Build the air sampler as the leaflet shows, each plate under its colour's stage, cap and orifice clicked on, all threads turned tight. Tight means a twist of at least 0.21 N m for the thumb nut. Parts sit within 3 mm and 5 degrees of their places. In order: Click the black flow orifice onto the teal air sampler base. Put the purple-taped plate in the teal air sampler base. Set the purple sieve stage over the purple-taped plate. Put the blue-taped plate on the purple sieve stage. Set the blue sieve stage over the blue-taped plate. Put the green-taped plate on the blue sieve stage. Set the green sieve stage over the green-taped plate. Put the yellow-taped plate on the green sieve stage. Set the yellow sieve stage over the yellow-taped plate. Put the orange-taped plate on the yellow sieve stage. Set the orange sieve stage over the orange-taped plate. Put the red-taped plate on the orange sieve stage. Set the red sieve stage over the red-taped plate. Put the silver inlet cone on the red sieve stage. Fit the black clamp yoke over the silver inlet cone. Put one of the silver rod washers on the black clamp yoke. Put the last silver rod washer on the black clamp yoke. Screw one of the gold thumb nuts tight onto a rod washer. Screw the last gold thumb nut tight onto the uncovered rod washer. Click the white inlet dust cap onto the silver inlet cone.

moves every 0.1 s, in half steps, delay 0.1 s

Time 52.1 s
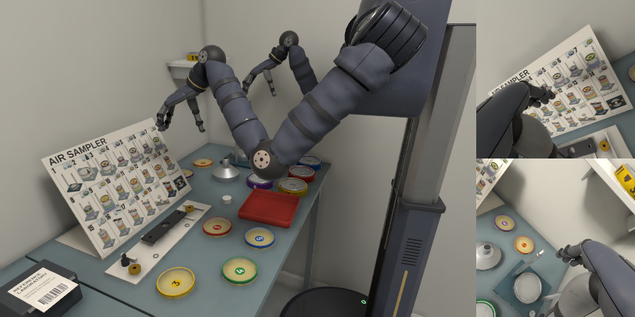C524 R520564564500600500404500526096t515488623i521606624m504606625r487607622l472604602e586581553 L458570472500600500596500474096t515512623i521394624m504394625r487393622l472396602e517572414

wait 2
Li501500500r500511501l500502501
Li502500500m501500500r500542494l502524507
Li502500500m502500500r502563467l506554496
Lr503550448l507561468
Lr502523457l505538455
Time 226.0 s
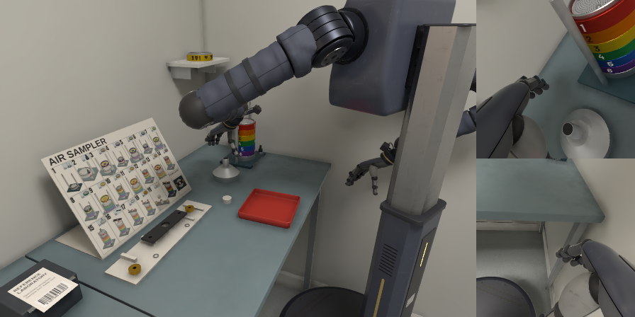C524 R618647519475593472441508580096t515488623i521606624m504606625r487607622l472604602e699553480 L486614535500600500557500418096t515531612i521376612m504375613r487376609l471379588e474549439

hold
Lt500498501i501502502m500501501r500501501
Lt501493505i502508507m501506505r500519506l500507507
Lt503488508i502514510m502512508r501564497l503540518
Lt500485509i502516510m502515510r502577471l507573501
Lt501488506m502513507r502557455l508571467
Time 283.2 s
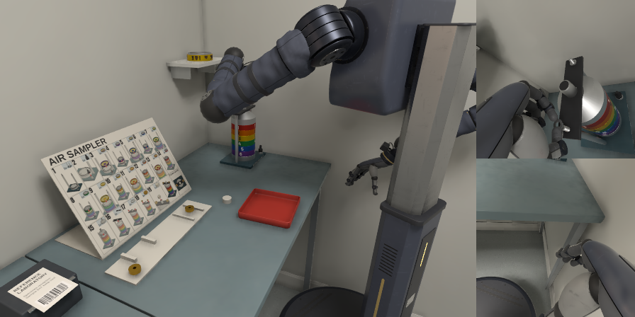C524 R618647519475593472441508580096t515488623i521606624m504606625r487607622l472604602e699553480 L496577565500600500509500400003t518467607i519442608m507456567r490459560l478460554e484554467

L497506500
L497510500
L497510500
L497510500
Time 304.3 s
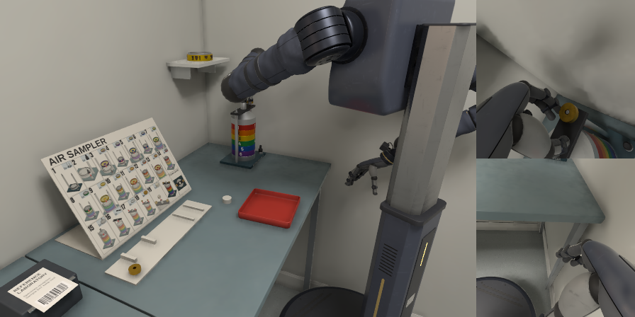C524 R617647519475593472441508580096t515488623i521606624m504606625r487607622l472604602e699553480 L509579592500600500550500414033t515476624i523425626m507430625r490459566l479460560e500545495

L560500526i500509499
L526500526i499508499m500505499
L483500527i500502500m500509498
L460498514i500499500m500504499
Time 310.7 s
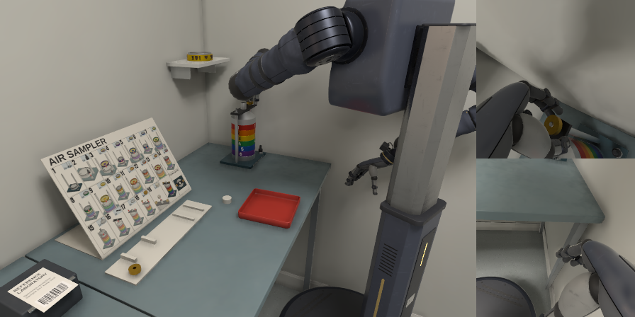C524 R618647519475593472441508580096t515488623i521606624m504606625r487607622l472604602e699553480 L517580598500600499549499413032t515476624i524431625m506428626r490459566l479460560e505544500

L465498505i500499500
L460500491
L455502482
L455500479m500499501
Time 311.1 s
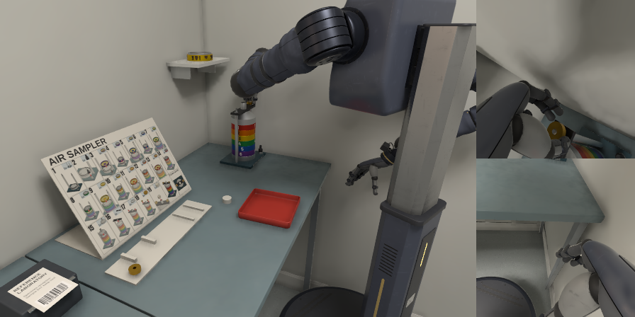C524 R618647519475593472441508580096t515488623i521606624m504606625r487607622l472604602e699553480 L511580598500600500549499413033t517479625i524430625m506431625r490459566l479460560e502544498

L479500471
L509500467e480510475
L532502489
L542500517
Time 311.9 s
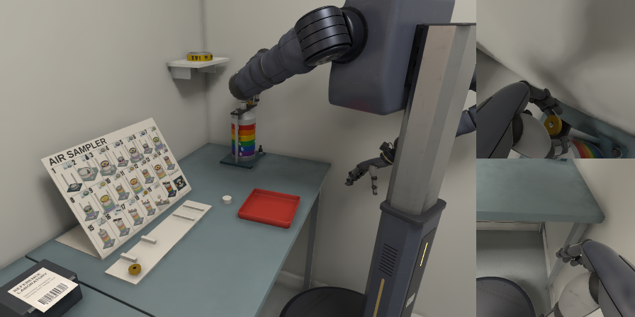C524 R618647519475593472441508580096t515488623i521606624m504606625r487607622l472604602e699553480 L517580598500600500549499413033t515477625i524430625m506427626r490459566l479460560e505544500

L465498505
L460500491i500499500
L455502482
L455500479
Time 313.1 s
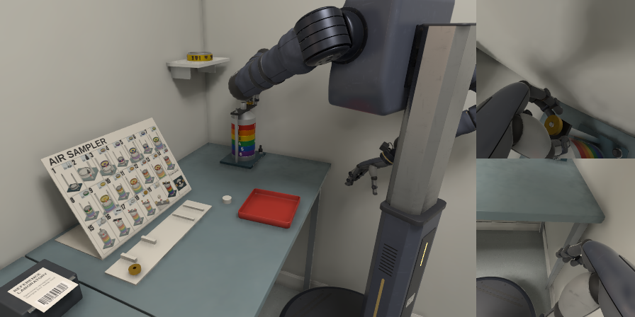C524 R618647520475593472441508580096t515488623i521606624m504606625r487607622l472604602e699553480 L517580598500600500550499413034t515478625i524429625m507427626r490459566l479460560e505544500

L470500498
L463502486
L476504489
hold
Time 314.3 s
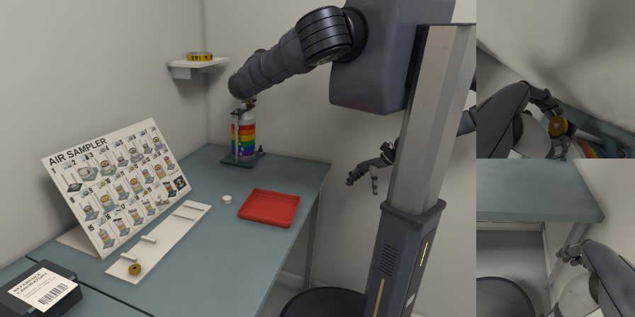C524 R618647519475593472441508580096t515488623i521606624m504606625r487607622l472604602e699553480 L512580597500600500550500413030t515475624i524430625m506430625r490460566l478461559e502544498

L524498514
L517498515
L502498512
L482500499
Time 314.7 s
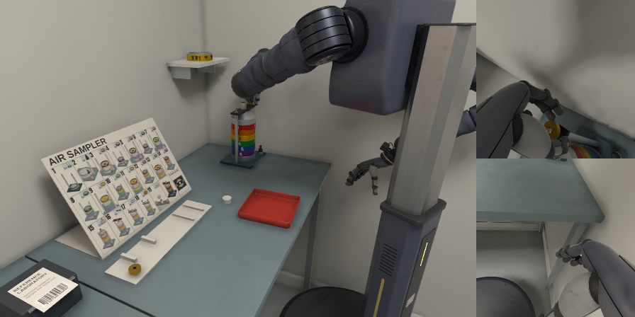C524 R618647519475593472441508580096t515488623i521606624m504606625r487607622l472604602e699553480 L515580599500600500549500413031t515477624i524430625m506430625r490460566l479461559e505543501

L468500489
L457500481
L453500476
L476500470t498496500
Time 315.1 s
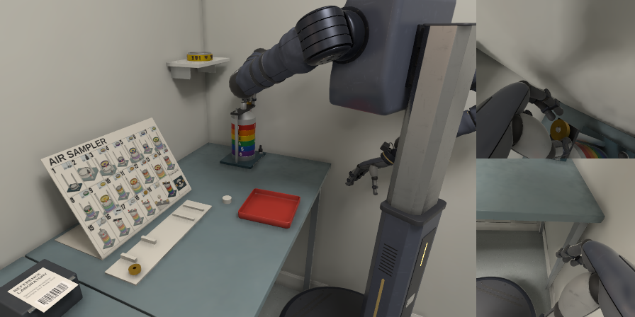C524 R618647519475593472441508580096t515488623i521606624m504606625r487607622l472604602e699553480 L508580597500600500550500413034t516479624i524430625m506430625r490460566l479461559e501544497

L509500467t499498500
L532500489e502504499
L542500517e520492522
L555500530
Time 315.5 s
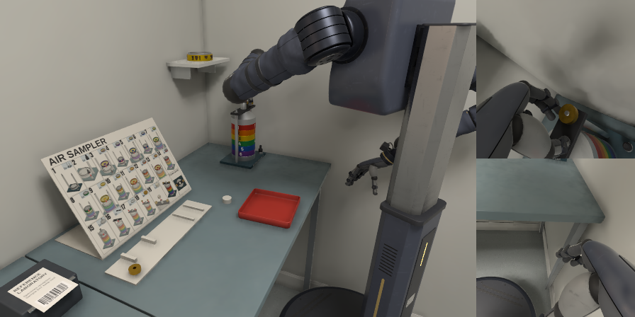C524 R618647519475593472441508580096t515488623i521606624m504606625r487607622l472604602e699553480 L509580593500600500550500413033t515476624i523426626m506430625r490460566l479461559e500545496

L557500526t500502500i500504499m500498500
L535498521i500502499
L500498513i500499500
L472500497
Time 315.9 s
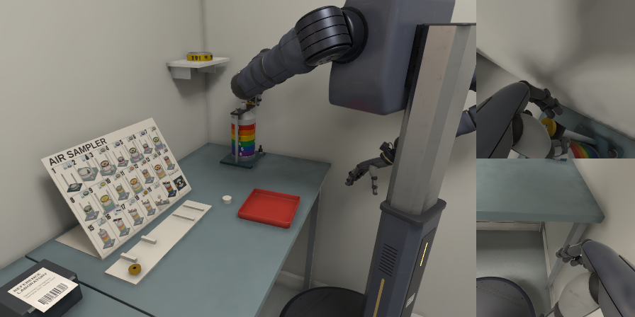C524 R618647519475593472441508580096t515488623i521606624m504606625r487607622l472604602e699553480 L517580598500600499550500413034t515477624i524429625m506428625r490460566l479461559e505544500

L463502486
L473504488
hold
hold
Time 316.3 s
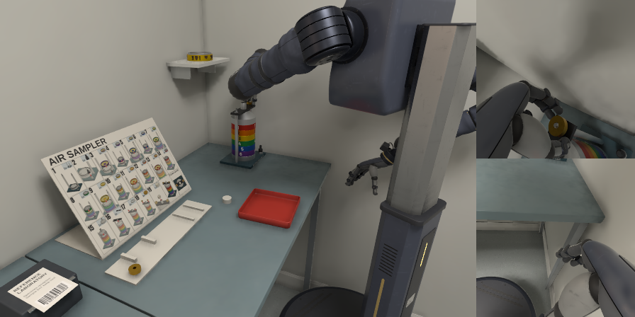C524 R618647519475593472441508580096t515488623i521606624m504606625r487607622l472604602e699553480 L511580597500600500550500413034t515478624i524428625m506428625r490460566l479461559e502544498

hold
hold
L499500498
Lt500492500i500508500m500508500
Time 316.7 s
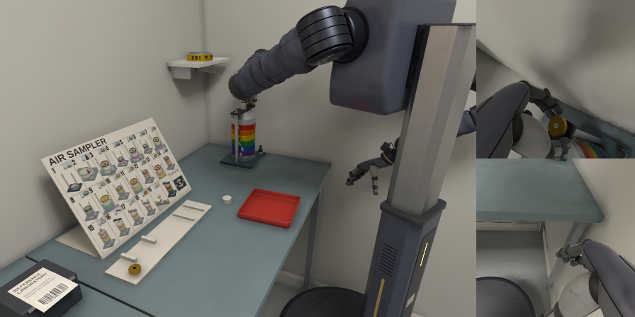C524 R618647519475593472441508580096t515488623i521606624m504606625r487607622l472604602e699553480 L512580597500600500549500413034t515478624i524428625m506428625r490460566l479461559e502544498

L499498498t500488500i500512500m500512500
Lt500494500i500506500m500506500
Lt501491497i499504498m500504497r500499499l500500499
Lt503475490i498510495m499511494r500500497l500500498
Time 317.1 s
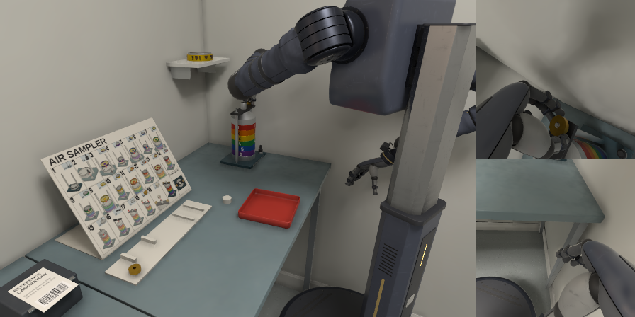C524 R618647519475593472441508580096t515488623i521606624m504606625r487607622l472604602e699553480 L511580597500600500550500413024t515473625i524434626m507433626r490460566l479461559e502544498

Lt505462482i497518493m499518491l500500497
Lr500500497
Lt504463482i497521492m499520491r500500497l501500498
L498496501r500500497l501499498
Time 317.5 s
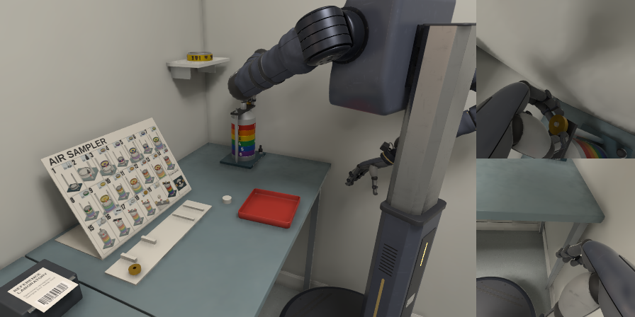C524 R618647519475593472441508580096t515488623i521606624m504606625r487607622l472604602e699553480 L512580596500600500550500413021t516470624i524434625m506434625r490460562l479461556e502545498

L498494501r500500497l500499498
hold
Li497521493m501517492r500499497l500500498
hold
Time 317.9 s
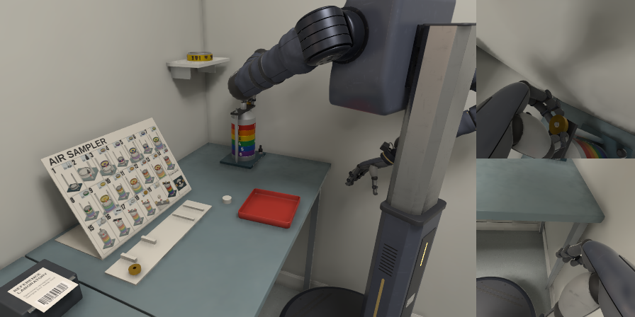C524 R618647519475593472441508580096t515488623i521606624m504606625r487607622l472604602e699553480 L511580596500600499550499413020t516470624i524435625m504435624r490460559l479460554e502544498

Lt503463482l500499498
L501496502501504502500
L501496502501518502500r499499499l500499499
L501494502502530499500
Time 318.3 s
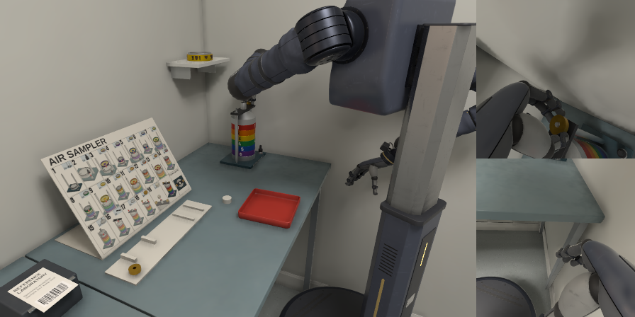C524 R618647519475593472441508580096t515488623i521606624m504606625r487607622l472604602e699553480 L511580596499600500547500412020t516470624i526435625m506435624r491459557l478459552e501544497

L501496502502536499500
L501496502500538500500r500499499l500500499
L501494502500540500500
L501496502502540499500
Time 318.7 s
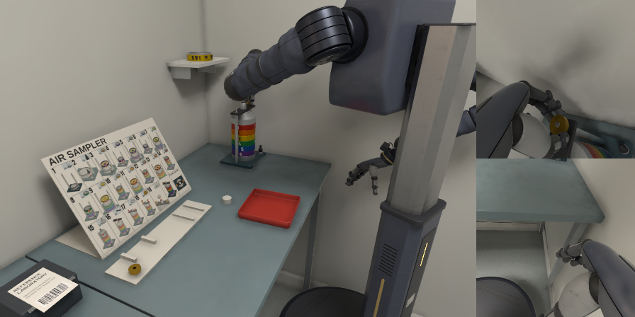C524 R618647519475593472441508580096t515488623i521606624m504606625r487607622l472604602e699553480 L511580596500600500523500403020t516470624i525435625m506435624r490458556l478458551e498544495

L501496502502538499500
L503494500500538500500
L504496502500540500500t499462481m500515493r500499500e491484502
L504496502502540499500
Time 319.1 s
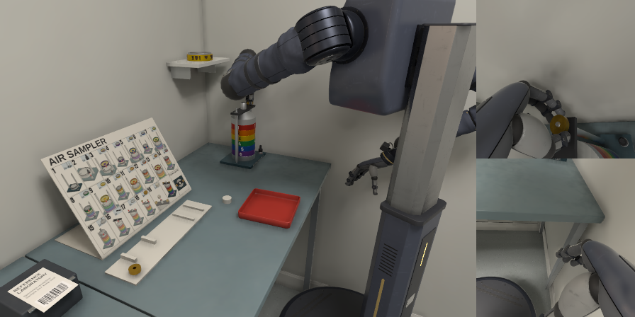C524 R618647519475593472441508580096t515488623i521606624m504606625r487607622l472604602e699553480 L511580597500600500495500400020t519470624i525435626m505436624r490458556l478459551e496542495

L503496500502538499500
L500496500500534500500
L500496500500522500500t496462482i496518493m500517493
hold
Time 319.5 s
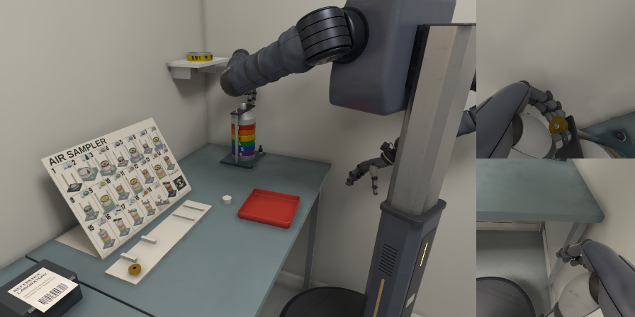C524 R618647519475593472441508580096t515488623i521606624m504606625r487607622l472604602e699553480 L511580597500600500470500405019t521470624i525437625m505436624r490457556l478459551e496541496

L500496500
L500496500500502500500t493462481
hold
hold
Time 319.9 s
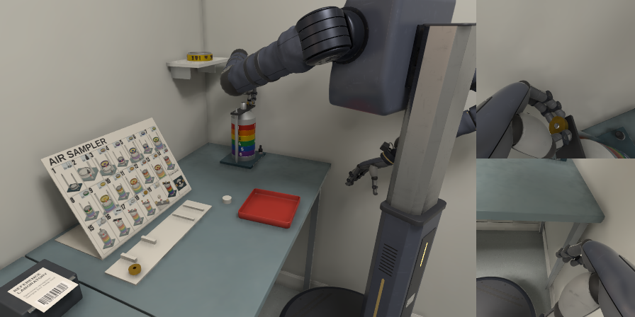C524 R618647519475593472441508580096t515488623i521606624m504606625r487607622l472604602e699553480 L512580597500600501468501405018t521470624i525437625m505436625r490457556l478459551e497541496

L500500500500500500500
Lt492463481
hold
hold
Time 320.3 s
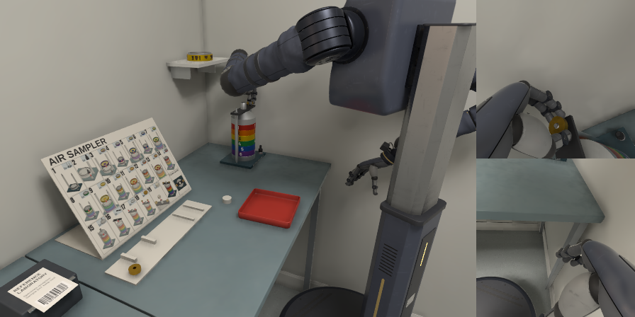C524 R618647519475593472441508580096t515488623i521606624m504606625r487607622l472604602e699553480 L512580596500600501468501405019t520470624i525437625m505435625r490457556l478459551e496541495

Lt492467485i496515494m501515493
Lt496486496i498506498m501506498
Lt500501500i501500500m500499500
Lt500501500i501498500m499499500
Lt500502499i501497500m499497500
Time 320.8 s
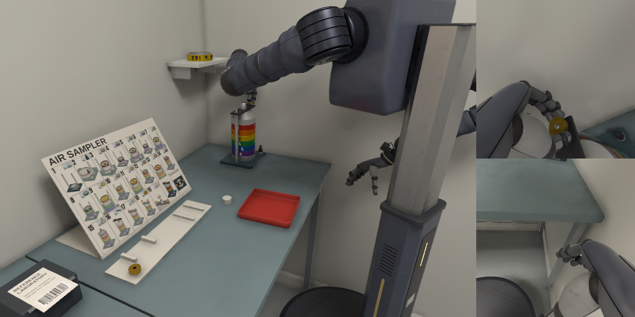C524 R618647519475593472441508580096t515488623i521606624m504606625r487607622l472604602e699553480 L512580597500600501468501405023t520473624i525436625m505434625r490457556l478459551e497541496

Lt499502499i500496500m500496500
Lt497506500i500494500m501493500r500502503l500501503
Lt496506500i499495500m501496500r500503504
Lt496503500r500502506l501502506
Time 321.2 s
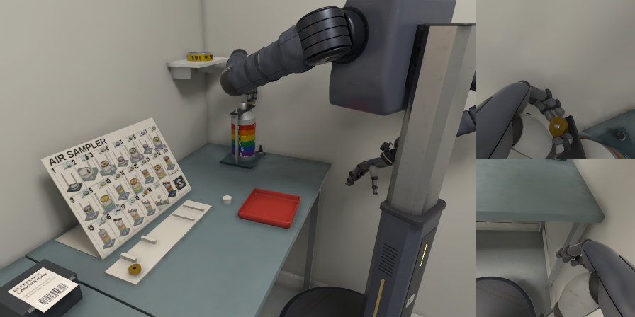C524 R618647519475593472441508580096t515488623i521606624m504606625r487607622l472604602e699553480 L512580597500600501468501405032t519477624i525430625m505429625r490458558l478459552e497541496

Lm501500500
Lr500500502l500500503
Lr500500502l500500502
Lr500500502
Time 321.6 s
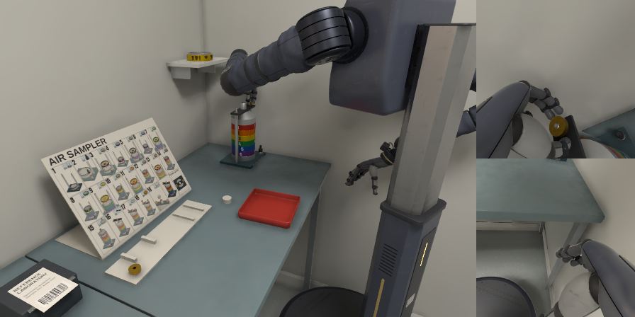C524 R618647519475593472441508580096t515488623i521606624m504606625r487607622l472604602e699553480 L511580597500600501468501405035t516479624i524429625m506429625r490460563l478461558e497541496

Lr500500502
Lm500499500r500500502l501500501
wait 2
Ll500500501
L502502499
Lt499500501m500499501
hold
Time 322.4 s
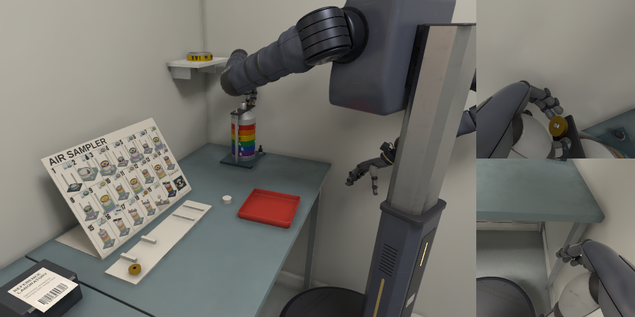C524 R618647519475593472441508580096t515488623i521606624m504606625r487607622l472604602e699553480 L512580596500600501468501405035t516479624i524429625m506428625r490460566l479461560e496541495

hold
Lm500501500
L498500501498498501500m500501499
L498498501498490501500
L498496501500482500500
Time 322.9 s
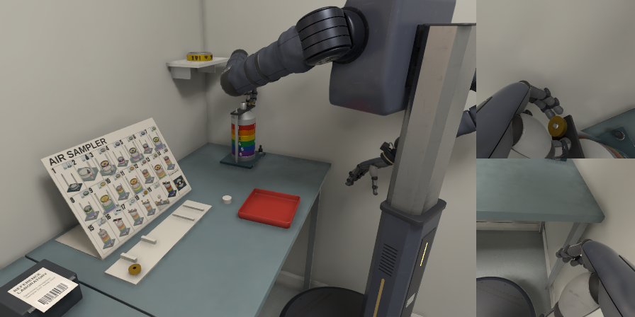C524 R618647519475593472441508580096t515488623i521606624m504606625r487607622l472604602e699553480 L511580596500600500470500405035t515479625i524429625m506428625r490460566l479461560e497541496

L498498501500474500500
L498498501500468500500
L500498500500464500500
L500500500500464500500
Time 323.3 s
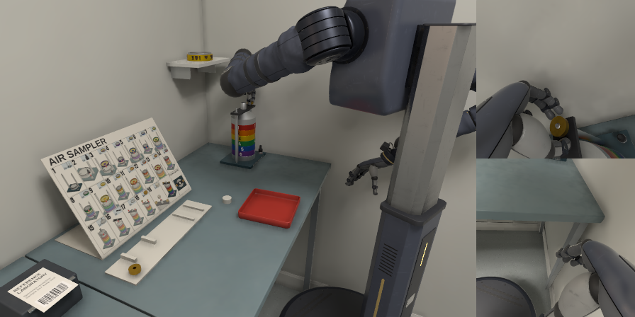C524 R618647519475593472441508580096t515488623i521606624m504606625r487607622l472604602e699553480 L511580597500600500490500401035t515479625i524429625m506428625r490460566l479461560e496542495

L498500501500464500500
L498498501500464500500
L500498500500466500500
L500500500500470500500
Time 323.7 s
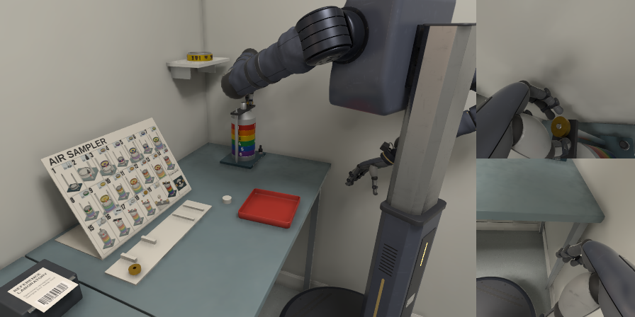C524 R618647519475593472441508580096t515488623i521606624m504606625r487607622l472604602e699553480 L511579597500600500517500401035t515479625i524429625m506428625r490460566l479461560e498543495

L500500500498478501500
L500500500498486501500
L498498501500492500500
hold
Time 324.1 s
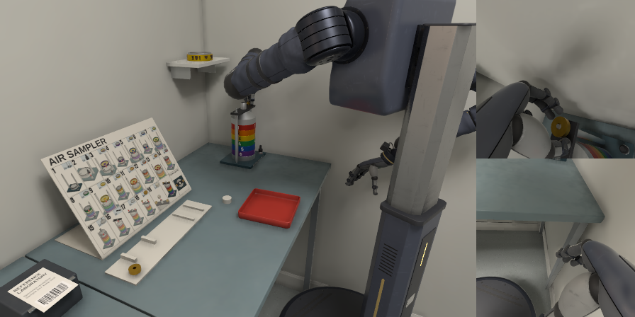C524 R618647519475593472441508580096t515488623i521606624m504606625r487607622l472604602e699553480 L511579597500600500532500405035t515479625i524429625m506428625r490460566l479461560e499543496

L499500498
Lt500492499i499506500m500506500
Lt500487499i499511500m500511500
Lt500488500i500511500m500511500
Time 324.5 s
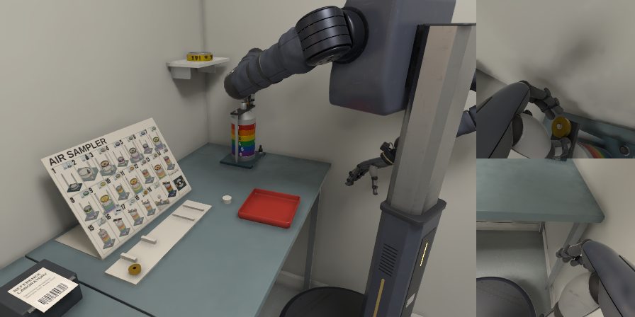C524 R618647519475593472441508580096t515488623i521606624m504606625r487607622l472604602e699553480 L511579597500600500532500405029t515475624i524432625m506431625r490460566l479461560e499543496

Lt501493498i500501499m500500499l500500499
Lt503477491i498507496m499505495r500500498l500500497
Lt505463482i497515493m499512492r500500497
Lt505462482i497517493m499514493r500500497l501500497
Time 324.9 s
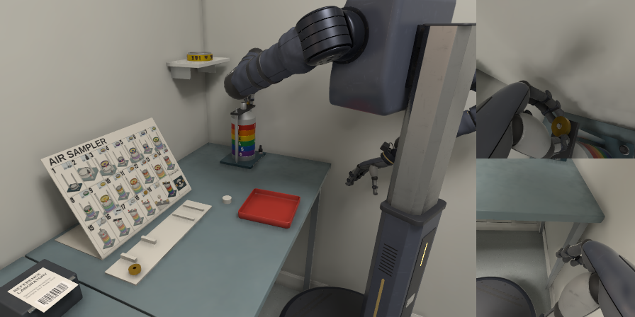C524 R618647519475593472441508580096t515488623i521606624m504606625r487607622l472604602e699553480 L511580597500600499532499405022t515472624i524434625m506436624r490460565l479461558e499544496

Lt505462482i497520493m500516493r500500497l501499498
Lr500500497l501499498
Lr500500497l500500498
Lt506462482m499516494r500500497l500500498
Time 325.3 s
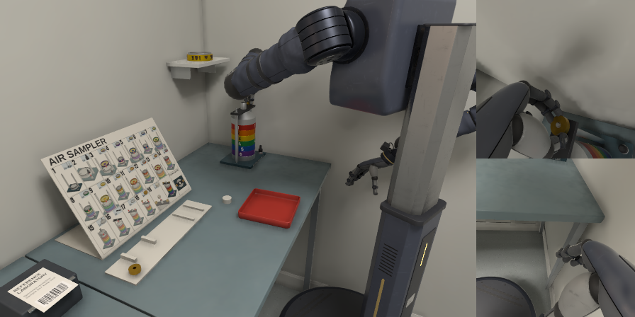C524 R618647519475593472441508580096t515488623i521606624m504606625r487607622l472604602e699553480 L511580597500600499532499405021t514471624i523435625m506436623r490460561l479460555e499544496

L498498504500506500500
L498498504500520500500r500499498l500499498
L497498503500530500500
L500498503500534500500e487490493
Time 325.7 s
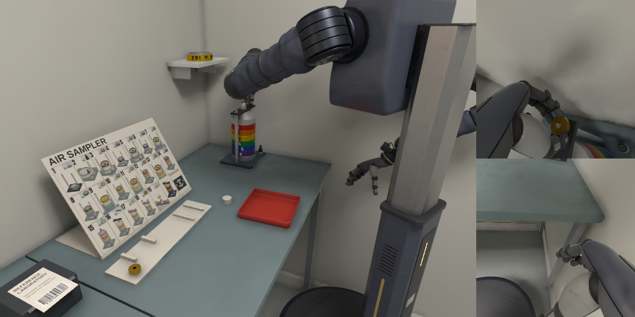C524 R618647519475593472441508580096t515488623i521606624m504606625r487607622l472604602e699553480 L511580597500600499523499403020t516471624i523435625m505437624r490459558l479459553e498543496

L500498503502536499500m501514494r499499498l500499499
L500498503502536499500
L501498502500536500500t499462481m501512494l500499499
L504498502500536500500t497462482r500498499
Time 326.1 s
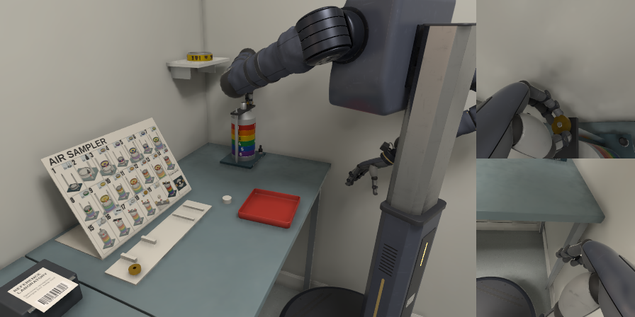C524 R618647519475593472441508580096t515488623i521606624m504606625r487607622l472604602e699553480 L510580597500600499498499400020t521471624i522434625m506439624r490458556l478458551e496541495

L504498502502536499500
L504498502502536499500t494462482i499521492m500511495
L506498501500530500500
L507498502500518500500t491463482
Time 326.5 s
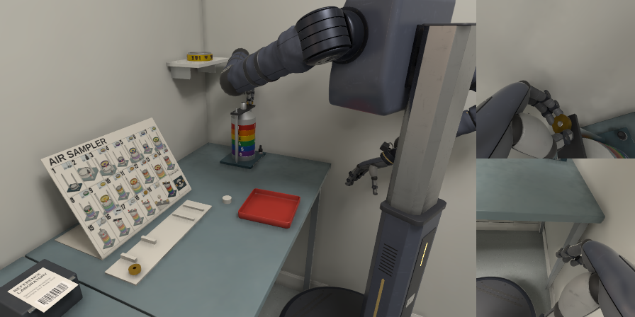C524 R618647519475593472441508580096t515488623i521606624m504606625r487607622l472604602e699553480 L510580597500600499473499404019t523470624i524433625m506439623r490457556l478458551e497540496

hold
hold
L503500500500500500500t490463482
hold
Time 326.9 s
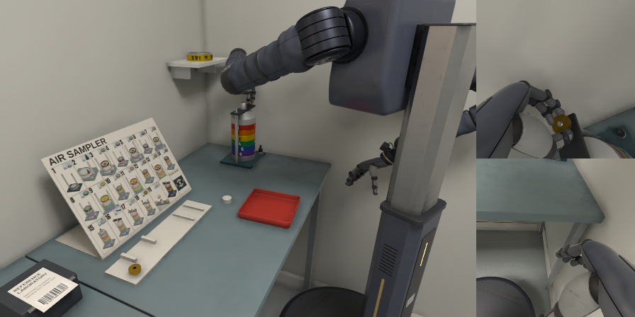C524 R618647519475593472441508580096t515488623i521606624m504606625r487607622l472604602e699553480 L510580597500600499469499405019t523470624i525434625m506439623r490457556l478458551e497540496

Lt488463481
hold
Lt490464483i496520493m500510496
L501500502t494482494i498510497m500505498
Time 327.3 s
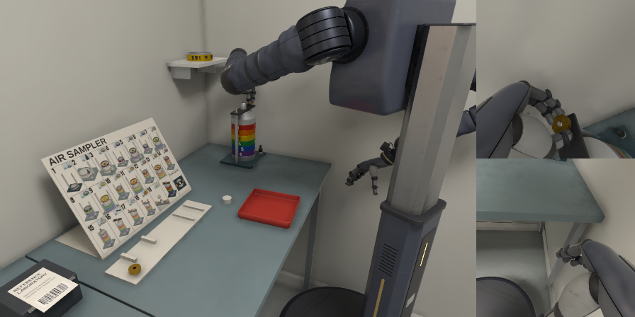C524 R618647519475593472441508580096t515488623i521606624m504606625r487607622l472604602e699553480 L510580597500600499470499405019t521470624i525434625m506438624r490457556l478458551e497540496

Lt501500500i501500500m500501500
Lt501502500i501499500m500499500
Lt500502500i500497500m500497500
L502500499t499503500i500496500m500496500
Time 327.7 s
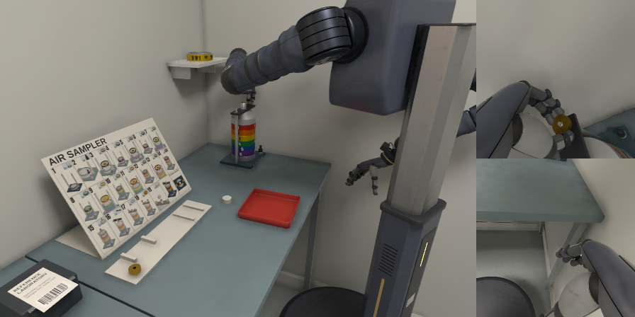C524 R618647519475593472441508580096t515488623i521606624m504606625r487607622l472604602e699553480 L510580597500600499469499405023t524473624i525432625m505437624r490457556l478458551e497540497

Lt496506500i500495500m501493500r500502502l500501502
Lt493506500i499498500m501493501r500501504
Lt494503500r500502507l501502505
Lt496500500l500501503
